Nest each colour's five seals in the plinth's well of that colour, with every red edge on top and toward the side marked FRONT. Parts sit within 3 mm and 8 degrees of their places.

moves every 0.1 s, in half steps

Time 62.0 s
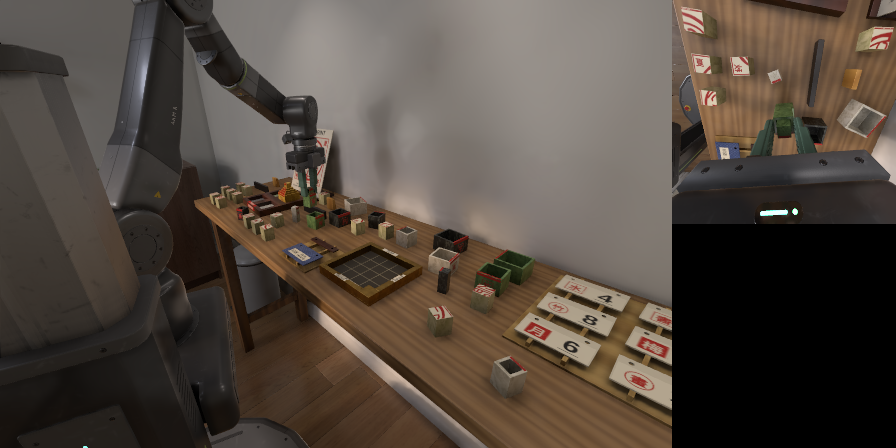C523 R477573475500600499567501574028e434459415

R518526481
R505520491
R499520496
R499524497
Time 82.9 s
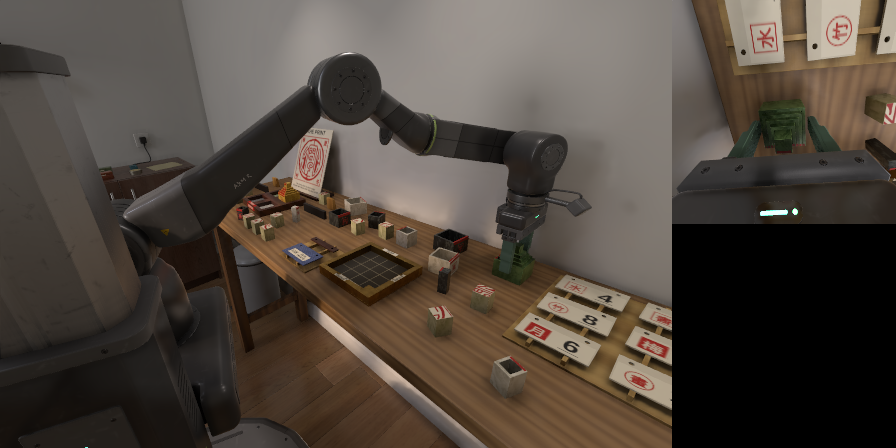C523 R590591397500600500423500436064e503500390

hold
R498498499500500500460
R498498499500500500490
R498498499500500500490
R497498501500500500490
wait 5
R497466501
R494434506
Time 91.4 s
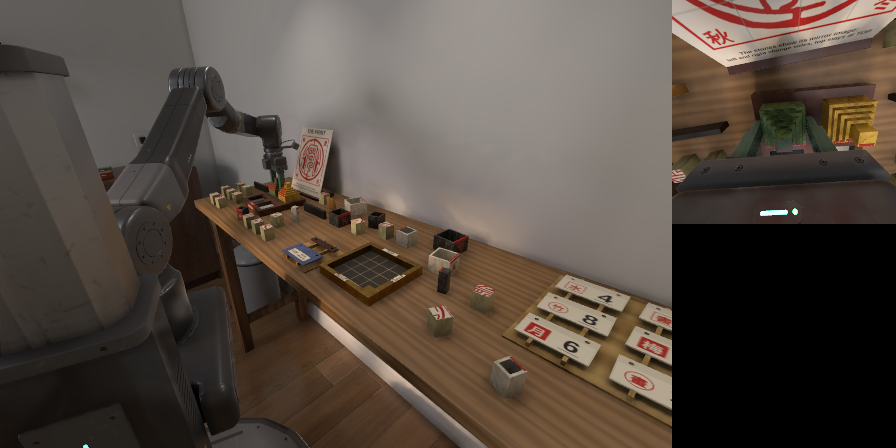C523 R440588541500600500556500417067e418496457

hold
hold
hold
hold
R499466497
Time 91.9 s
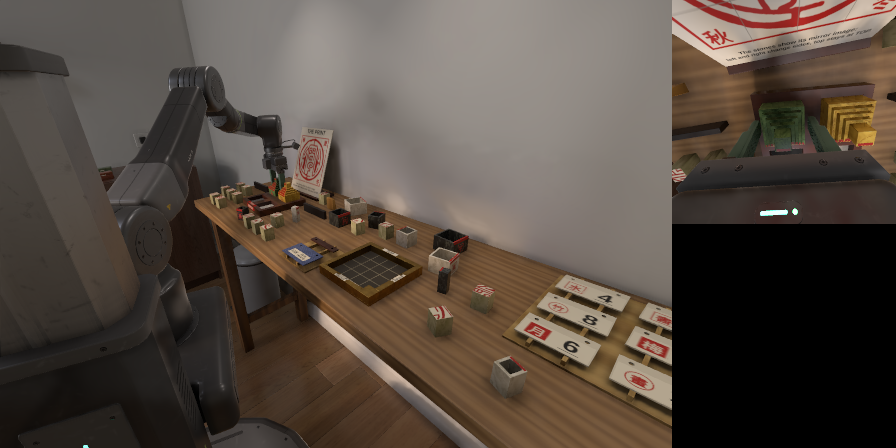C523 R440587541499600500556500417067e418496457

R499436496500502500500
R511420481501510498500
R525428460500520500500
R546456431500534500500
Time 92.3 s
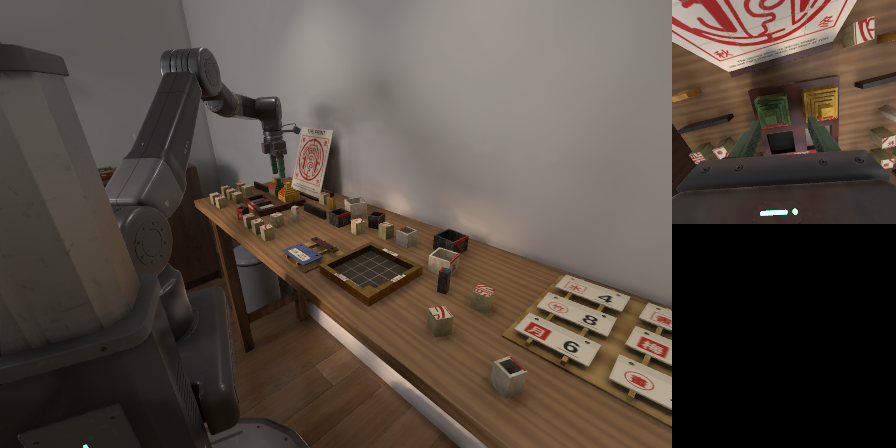C523 R444572535500600500546501411067e419488451

R564486410500546500460
R570502400500550500500
R571504398498552499500
R568504399498552499500
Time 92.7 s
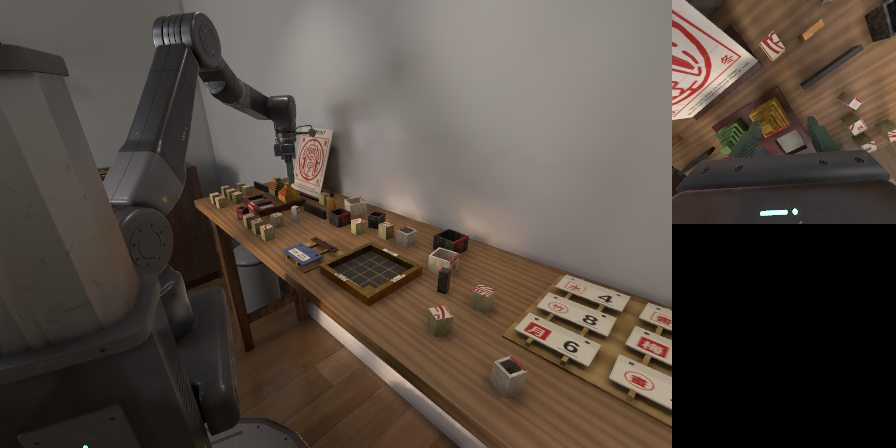C523 R458572516500600500515500401066e426474438

R570504400500552500500
R571504398500552500500
R571504398500550500500
R568504399498550499500
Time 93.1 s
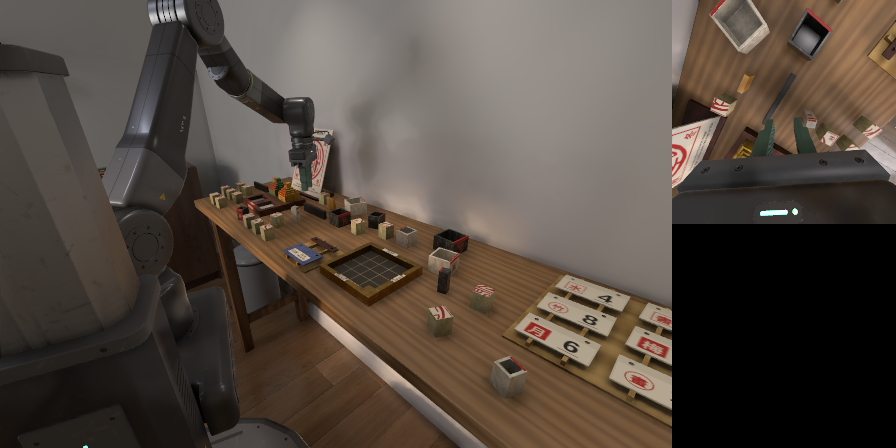C523 R475573492499600501471500404027e433466426

R568504399498552499500
R570504400498552499500
R570504400501552498500
R570504400501550498500
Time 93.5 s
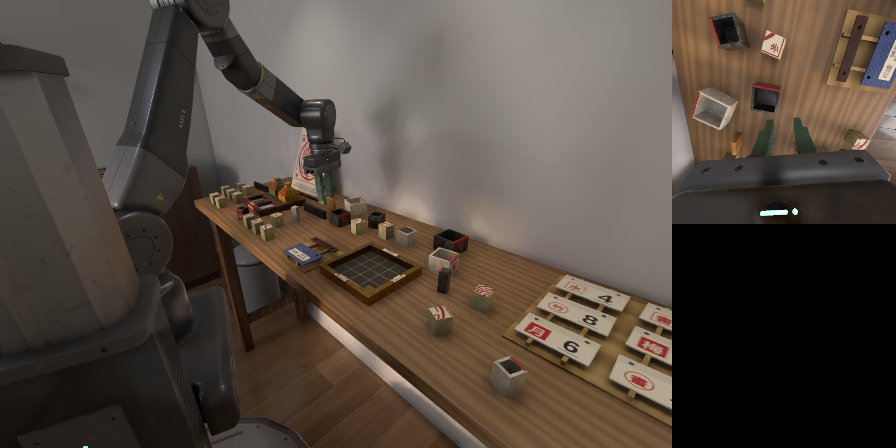C523 R490575470500600501436500423027e440461416

R570504400498550499500
R570504400498552499500
R568504399500552500500
R568504399500552500500
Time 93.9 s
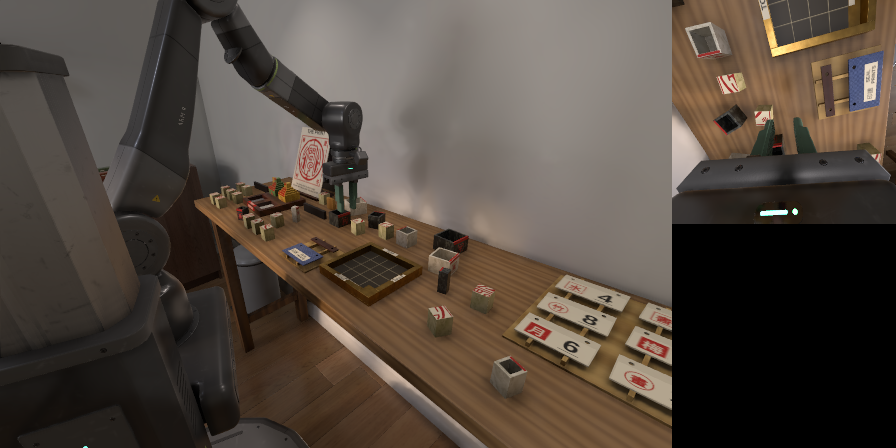C523 R506576448499600501411500454027e447458407

R570504400498552499500
R570504400498550499500
R570506400499550497500
R570506400499552497500
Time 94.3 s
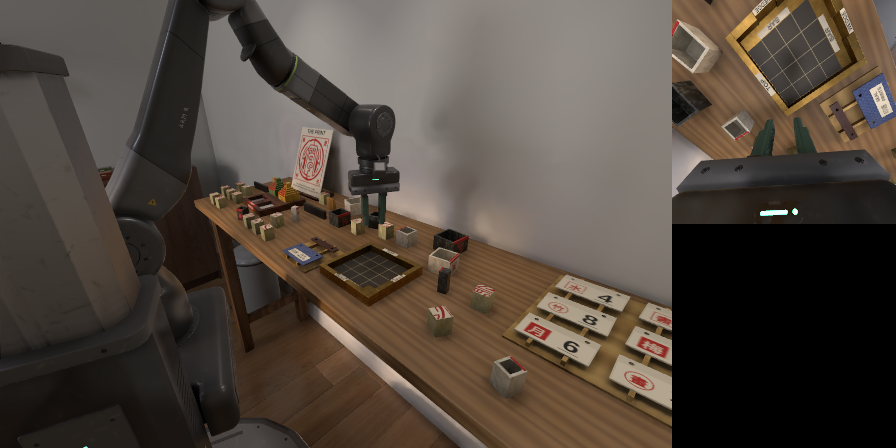C523 R522577426500600500400500492027e455459398

R569504402498552499500
R569504402500550500500
R569506402500550500500
R567506401498552499500
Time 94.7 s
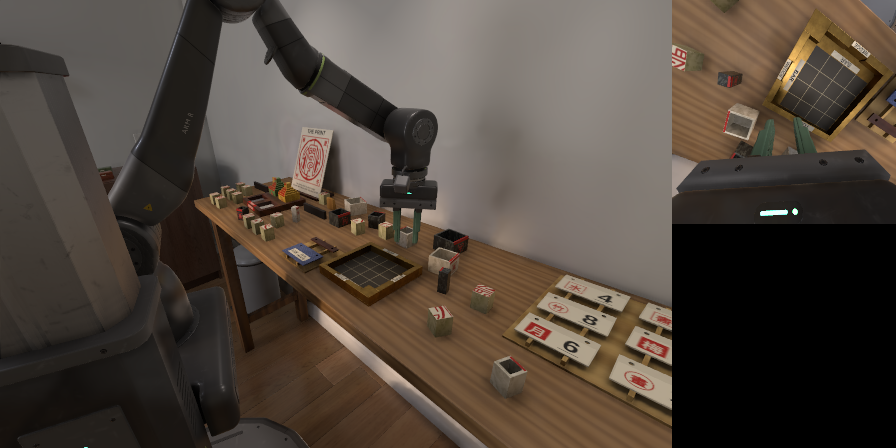C523 R537579404499600501405499531027e465461390

R566504405498550499500
R557502418498542499500
R544502435499534497500
R530502458499524497500
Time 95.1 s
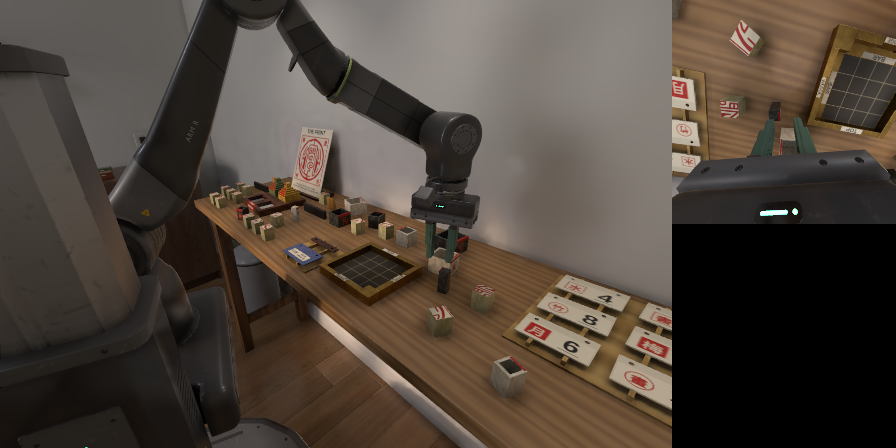C523 R549579387500600500418500558027e474465383

R518500474500514500500
R507500487
hold
R497498501
hold
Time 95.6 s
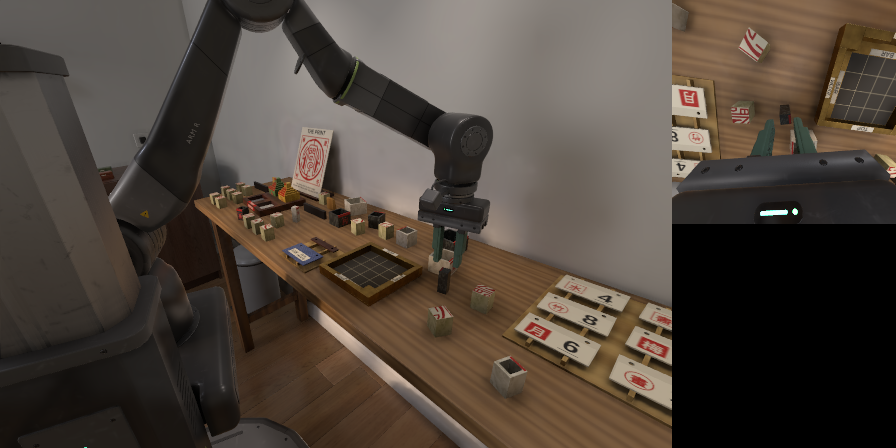C523 R551580385499600500421499561027e476466381

hold
hold
R497500503
R496500505
hold
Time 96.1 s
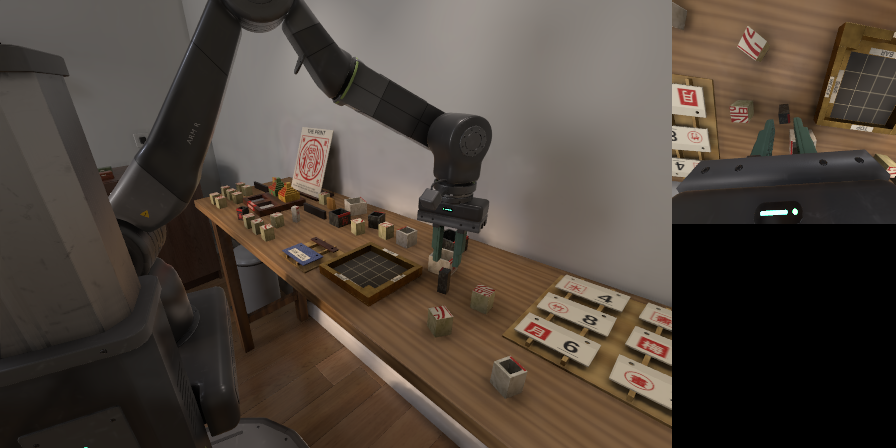C523 R551580385500600500421499561027e476466381

hold
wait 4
R497512501498502499500
R497524503
R497532503
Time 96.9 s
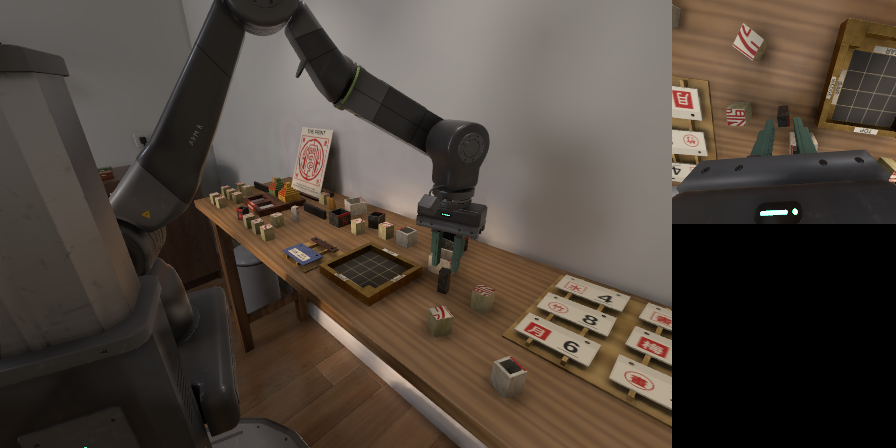C523 R550583385500600500421500562027e477467382

R497530501
R498518499
hold
R497500501
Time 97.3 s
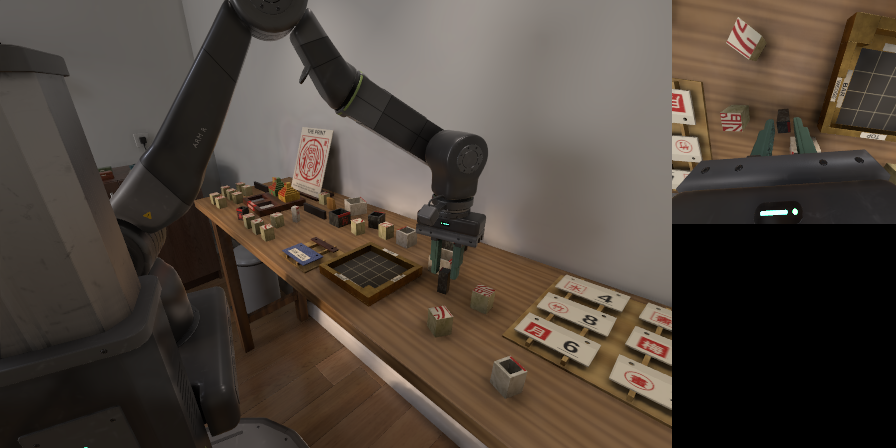C523 R550587385500600500421500562027e479469383

R497500501500500500473
hold
hold
hold
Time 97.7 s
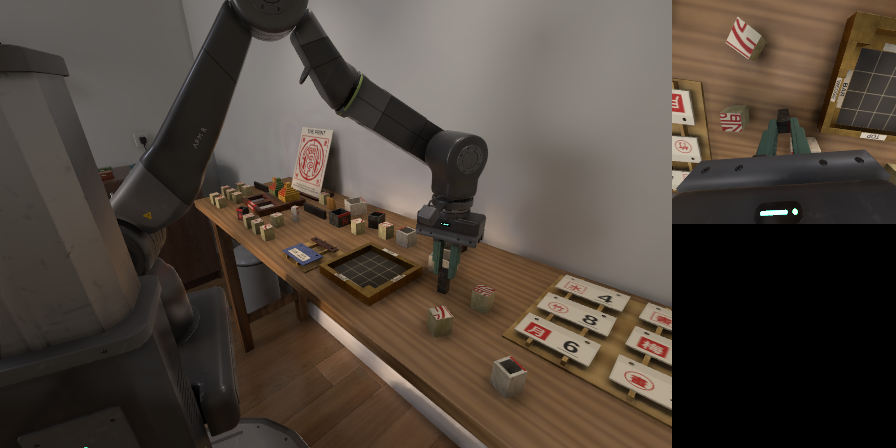C523 R550587385500600500421500562018e479469383

hold
hold
R497466501
R494436504501498498500
R470424523501490498500
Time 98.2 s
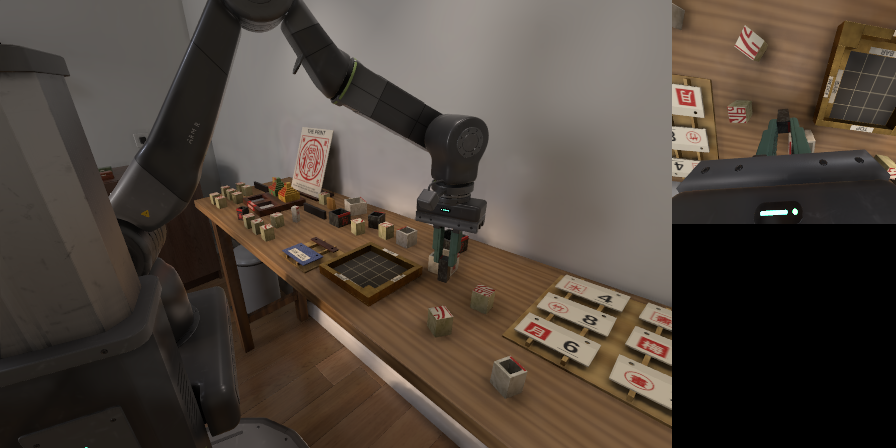C523 R549578386500600500420500560017e476466382

R443432547500478500500
R419454567499470502500
R409480576500466500500
R404496578500464500500
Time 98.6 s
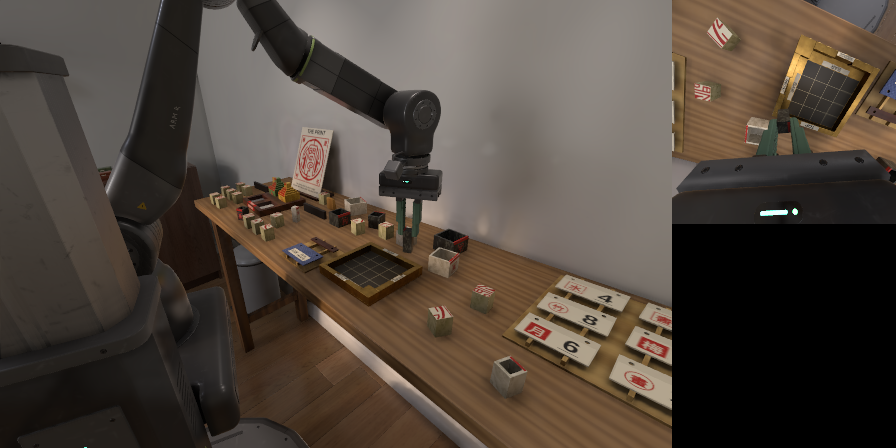C523 R532570401501600500409501540018e461457385

R404498578501462503500
R404500578501462503500
R404500578500464500500
R404498578500464500500
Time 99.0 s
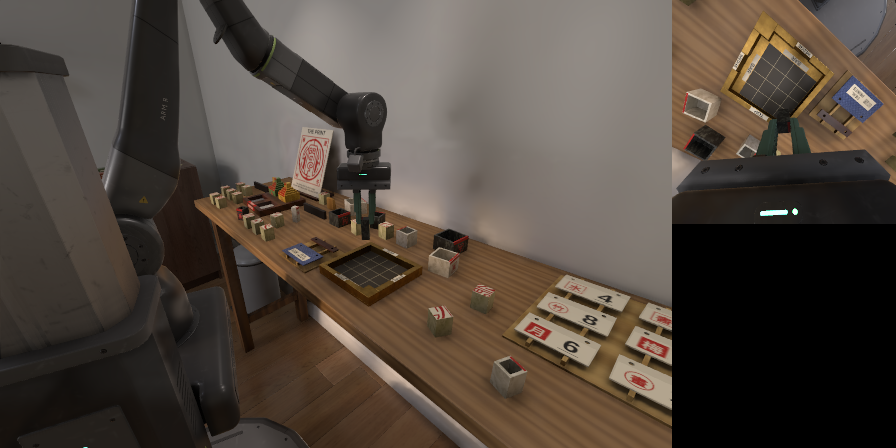C523 R511571418500600499401501513018e448452389

R405498576502464501500
R405498576502464501500
R404500578502464501500
R404500578501462503500
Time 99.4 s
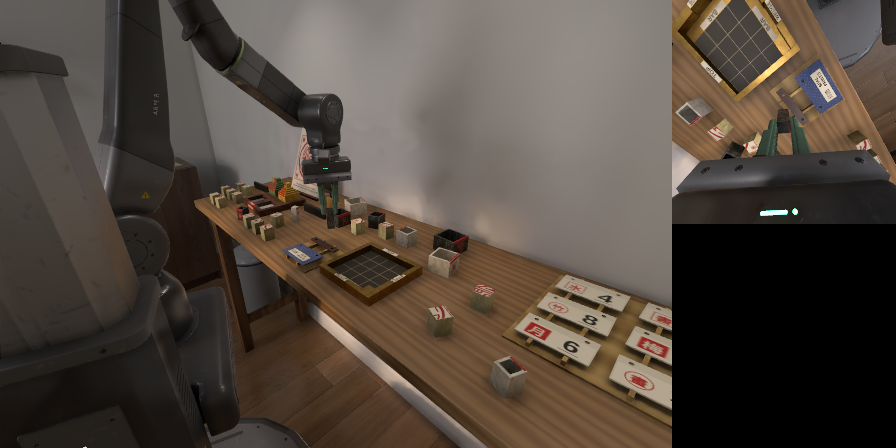C523 R490571435500600500401500485018e437450393

R406498579499462502500
R404498578500464500500
R404500578502464501500
R404500578502464501500
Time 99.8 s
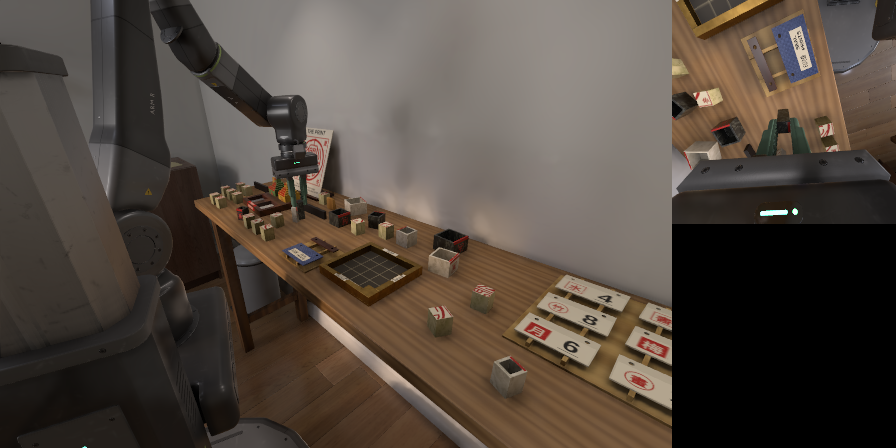C523 R472571450501600499408500461018e428450398

R406498579501464503500
R406498579501464503500
R406498579502464501500
R404500578502462501500
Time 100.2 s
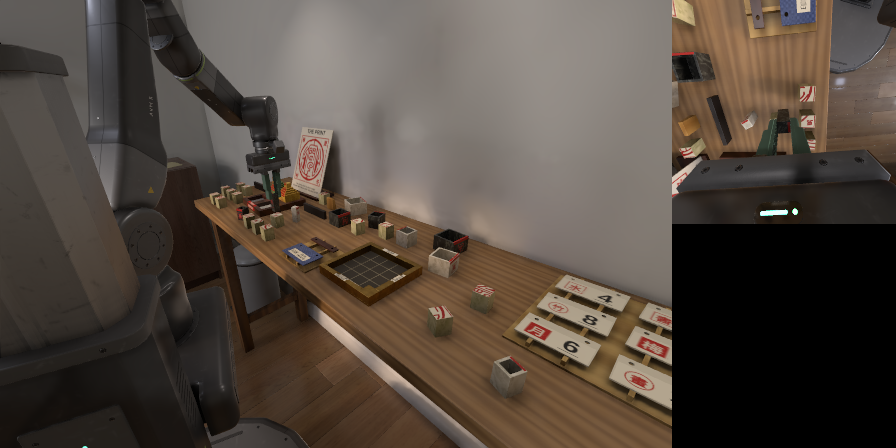C523 R449570470500600500424500435018e421451404

R403500580500462500500
R405498581500464500500
R408498578501466503500
R422498563501470503500
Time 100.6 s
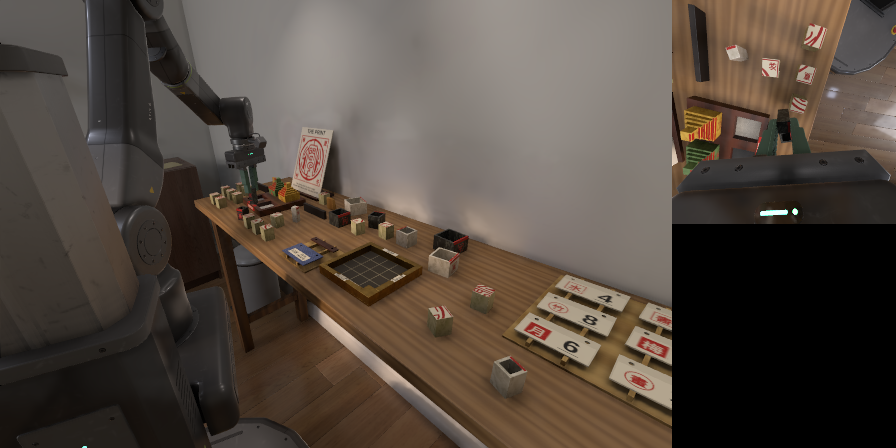C523 R429570486500600499444500417018e413455414

R438500550502476501500
R458498534502484501500
R474498520500490500500
R488498509
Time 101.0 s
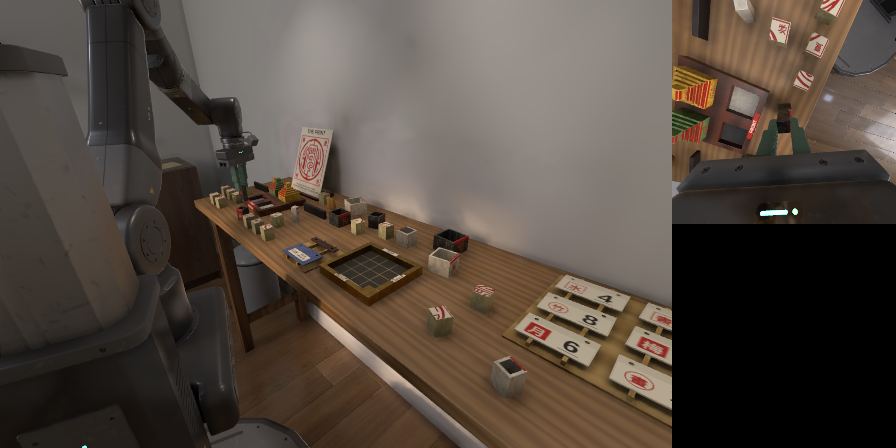C523 R421571493500600500454500411017e408458419

hold
hold
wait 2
R501498496
R502498494
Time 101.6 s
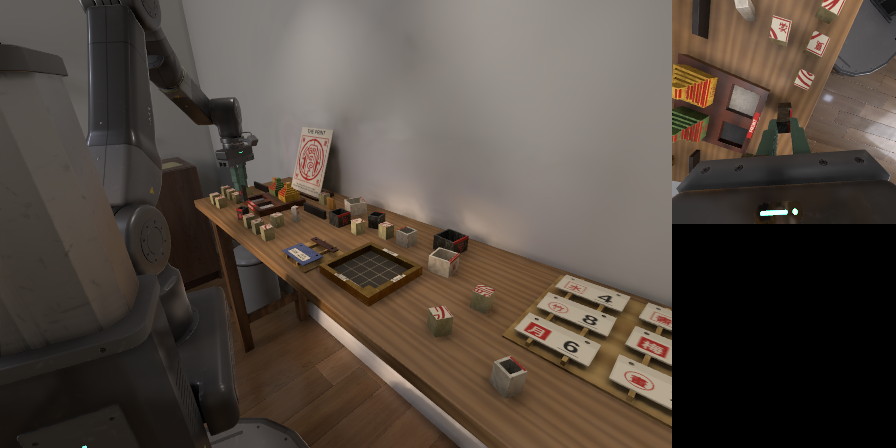C523 R421571493500600500454500411017e408458419

hold
hold
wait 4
R487512502500504500500
R476526506500508500500
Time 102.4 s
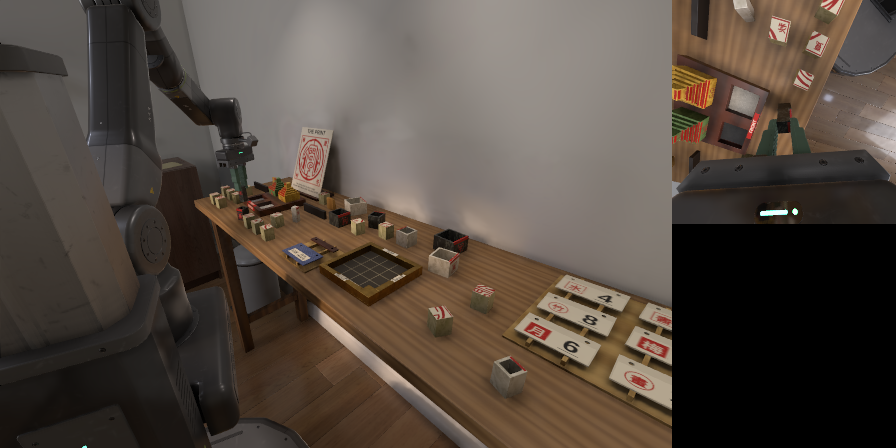C523 R421571493500600500454500411017e408459420

R481528506
R491522501
R498520499502500501500
R499524497
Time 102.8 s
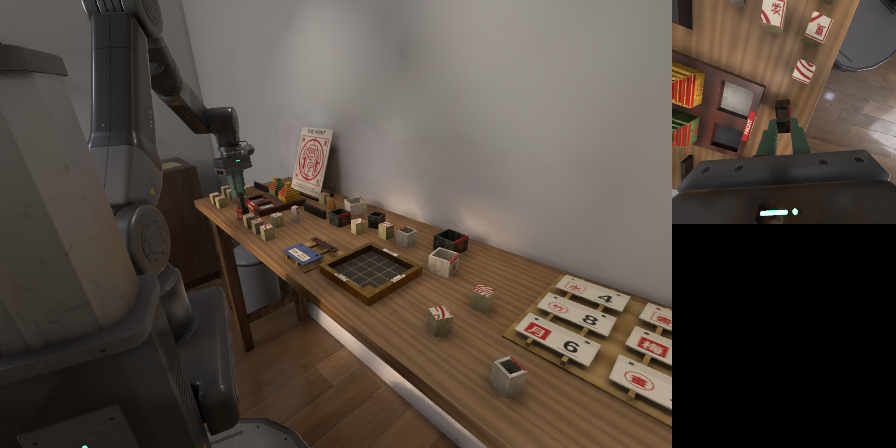C523 R417577495500600500451500413017e407461423

R499532497
R499540497
R501542498
R501536498
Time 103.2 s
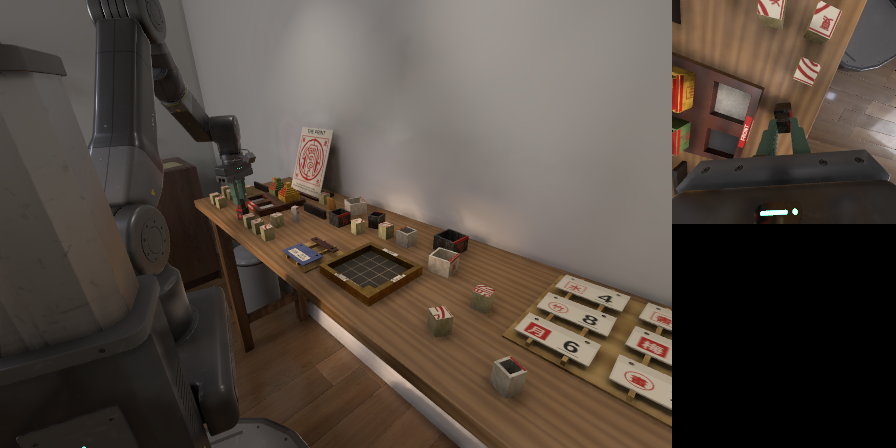C523 R417583495500600501451501413017e406463426

R499530497
R499528496
hold
R499520496
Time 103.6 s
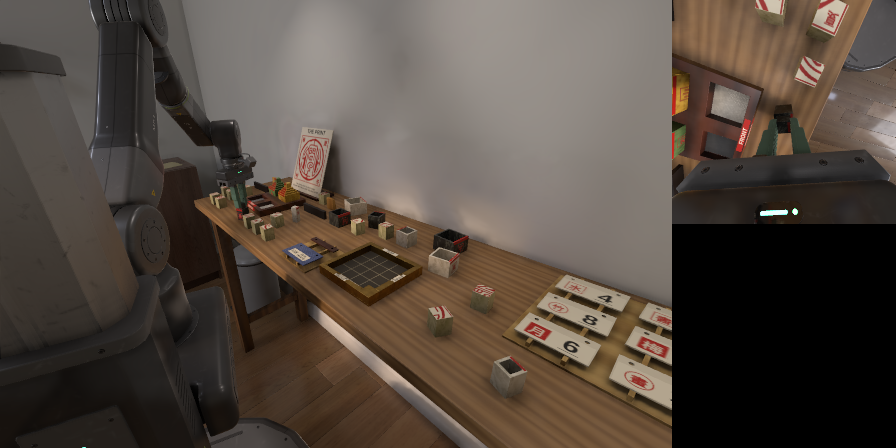C523 R417586495500600501451501413017e406464428

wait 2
R499508496
R499498496497500501520
R499496496
hold
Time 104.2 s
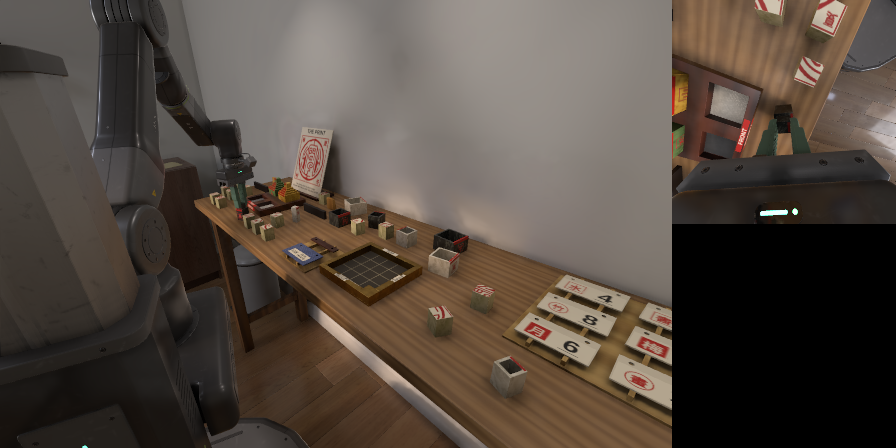C523 R417586495500600500451500413018e406464427

hold
hold
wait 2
R501508498
R501518498500500500463
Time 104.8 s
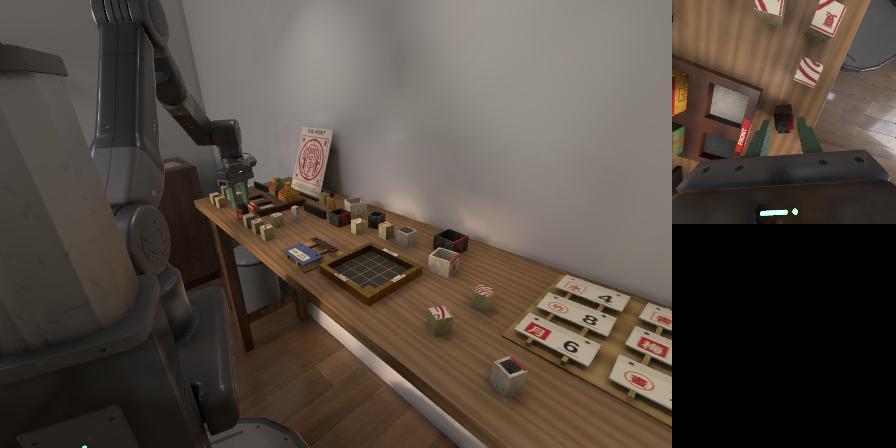C523 R417586495500600500451500413037e406464428

R501514498
hold
hold
hold
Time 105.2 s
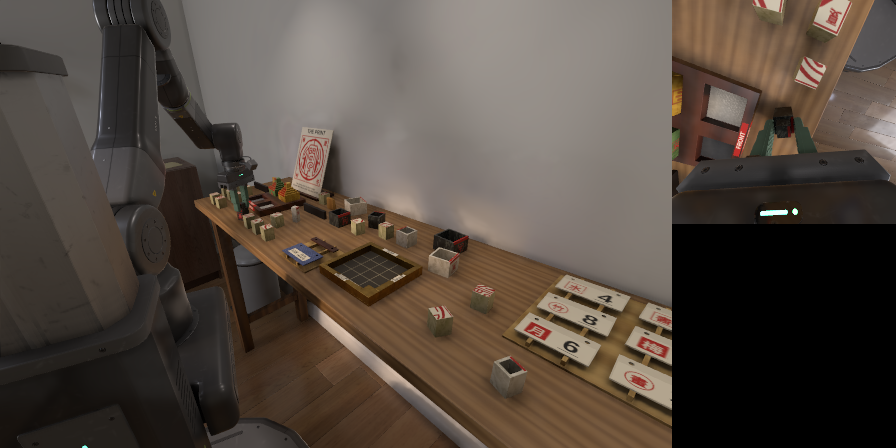C523 R418588495500600500451500413028e406465429

hold
hold
hold
R499466497
R503434497500498500500
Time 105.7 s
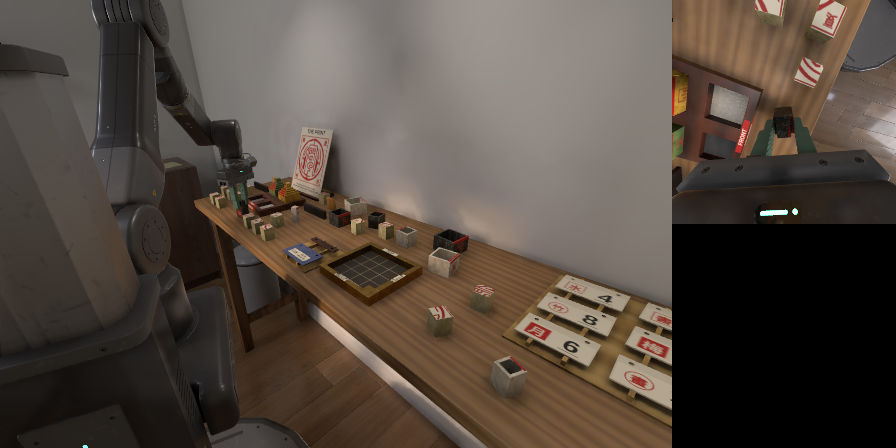C523 R418583495500600500451500413028e406464427

R527422490502478501500
R554430485500456500500
R572456483500440500500
R579482481500434500500
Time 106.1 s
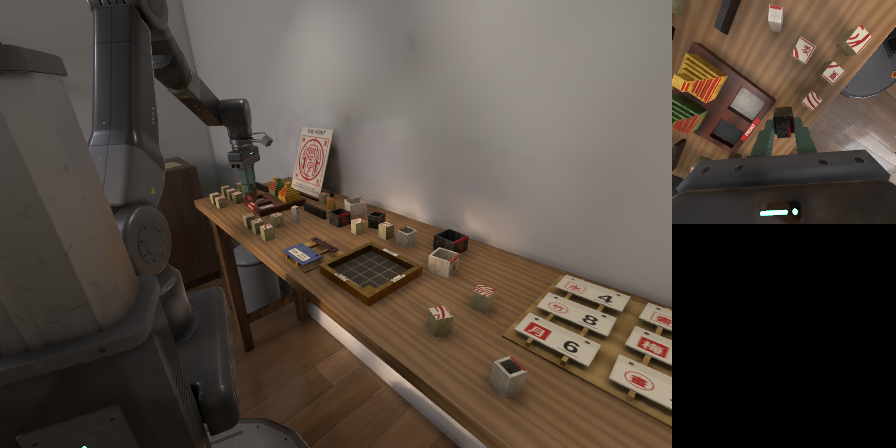C523 R430572492499600500484500401028e411458419

R580496478500432500500
R580498478501430498500
R582498478501430498500
R582498478500430500500
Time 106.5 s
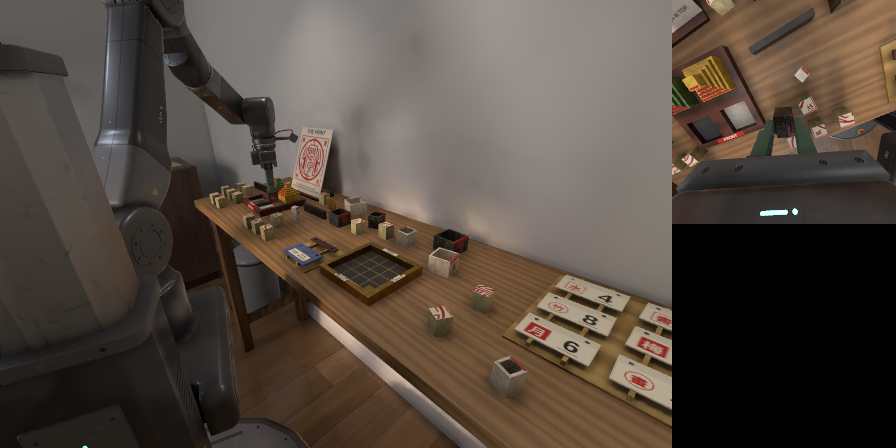C523 R448571487499600500536500407028e419458418

R580498478500430500500
R580498480501430498500
R580498480501430498500
R580498478501430498500
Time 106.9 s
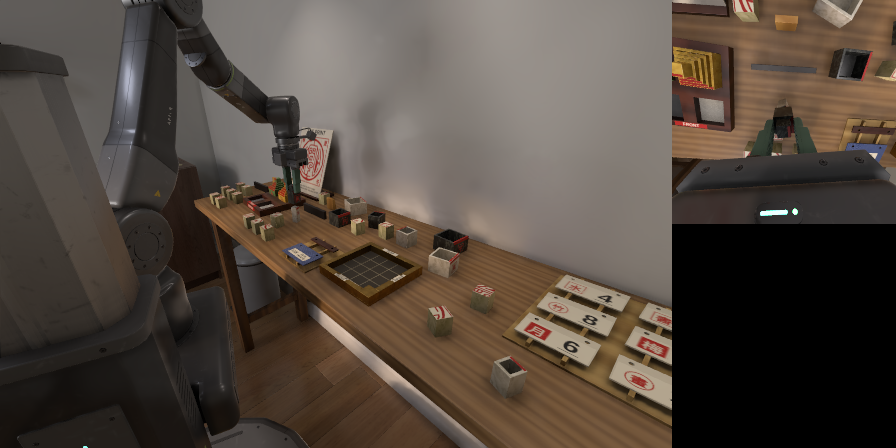C523 R466571483499600500578500438028e427459418

R582498478501430498500
R580498480500430500500
R580498480500430500500
R580498480501430498500
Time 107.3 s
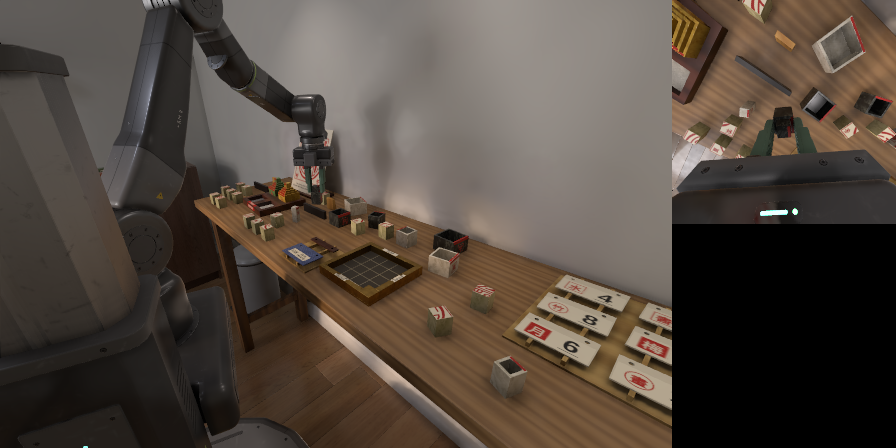C523 R484571479499600500599501486028e436461418

R580498478501430498500
R580498478500430500500
R580496480500430500500
R580498480501430498500
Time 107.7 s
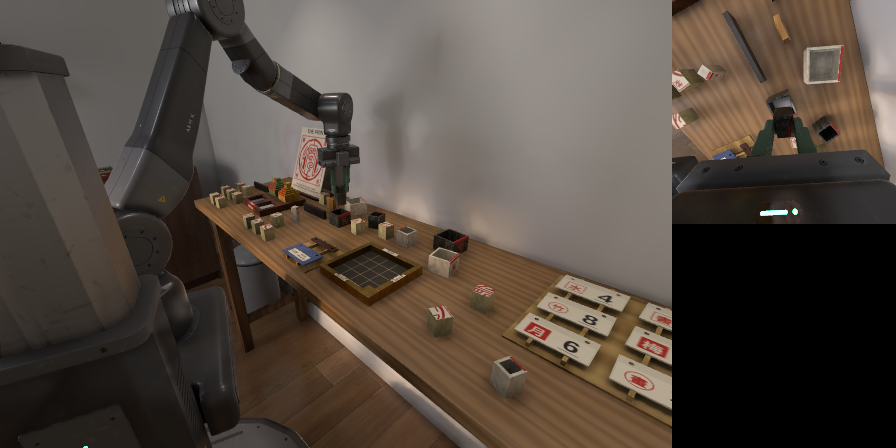C523 R502571474499600500593501538028e445464418

R580498480501430498500
R578498479501432498500
R567498484501442498500
R552498487500454500500
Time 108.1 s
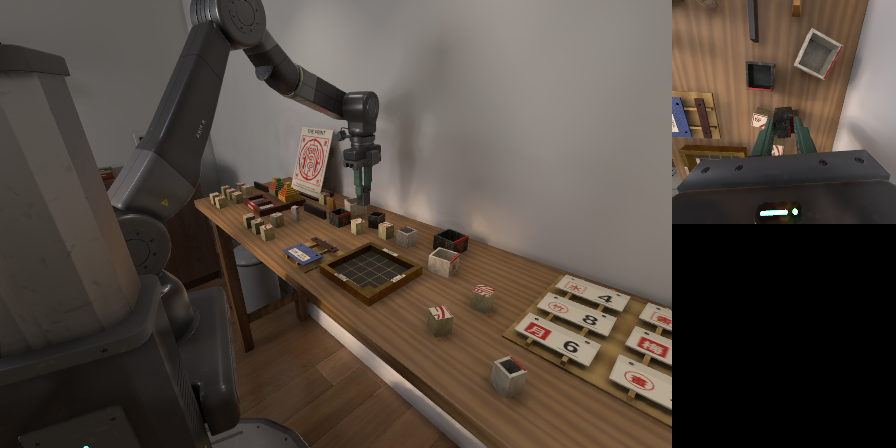C523 R518571471500600500566500576028e454468418

R533498491500468500500
R520498492501480498500
R508498496
R501498498
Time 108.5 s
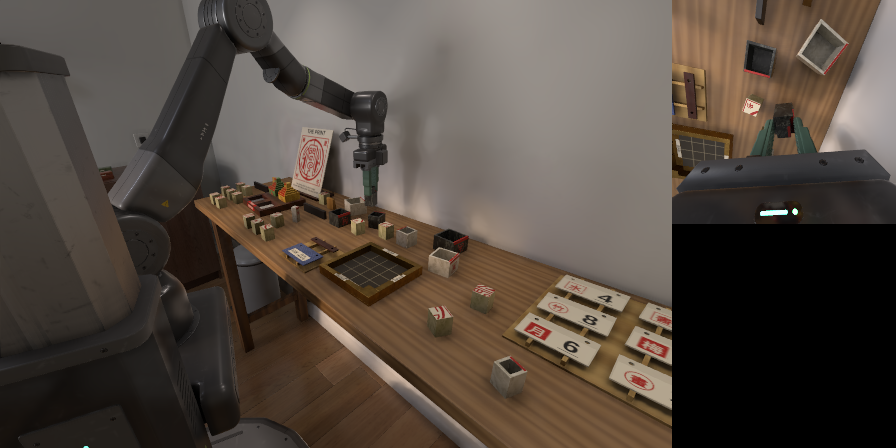C523 R522571470500600500555500583028e457470418

hold
hold
hold
hold
hold
R498498499
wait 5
R510512489500498500500
R524524481
R521526484500498500500
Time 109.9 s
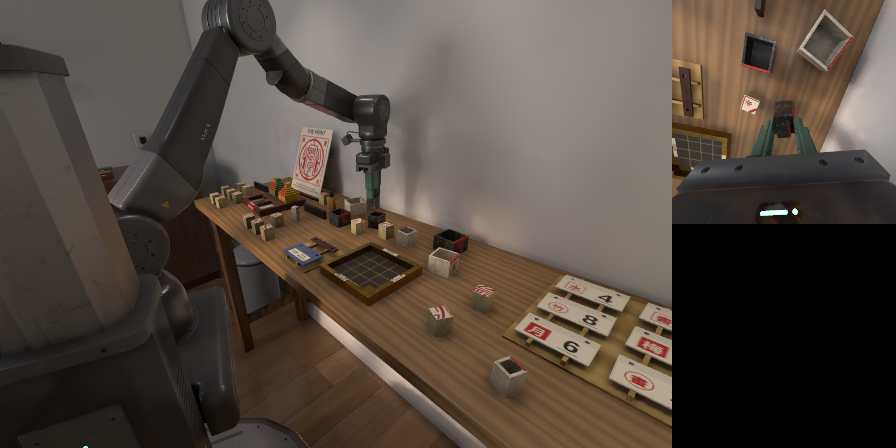C523 R524574468500600500555500584028e460471418

R507520492
R499520497
R498524499
R498532499
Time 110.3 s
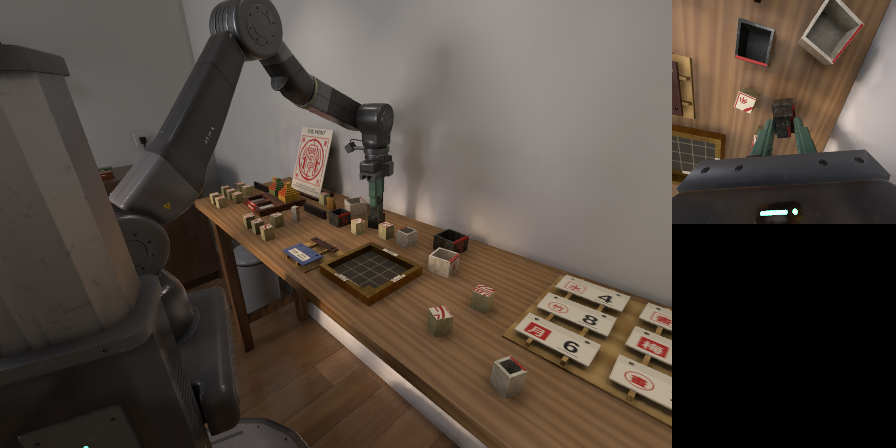C523 R526579467500600500554500584028e461473420

R498538499
R496540499
R496538499
R496530499
